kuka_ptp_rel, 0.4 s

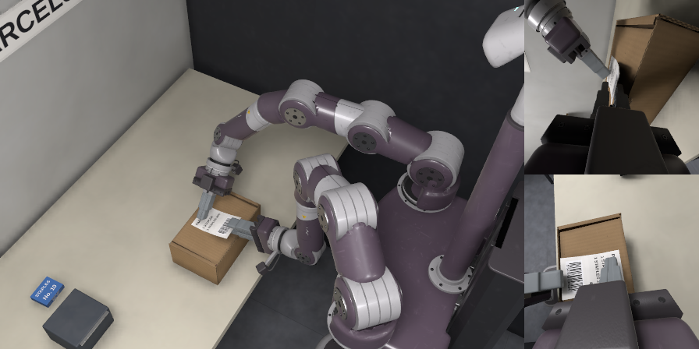R joints -6 75 0 66 -122 -51 53, 570 10 114, 0 66 -75, 100 0 -1, 0. L joints -44 53 51 84 43 -81 -84, 474 3 118, 97 1 -26, -26 -2 -97, 13. Torso joints 780. Base. Camera -23 728 1395, 32 -55 -77, -87 -49 0

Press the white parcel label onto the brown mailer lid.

R: PTP_REL {A1 -0.45, A2 -7.98, A3 6.65, A4 9.28, A5 6.24, A6 4.10, A7 -8.98}
R: GRIP(0.3)
L: PTP_REL {A1 -0.28, A2 -4.88, A3 2.21, A4 10.56, A5 -0.46, A6 -5.44, A7 5.55}
L: GRIP(33.3)
SET_torso({t1 -1.0})
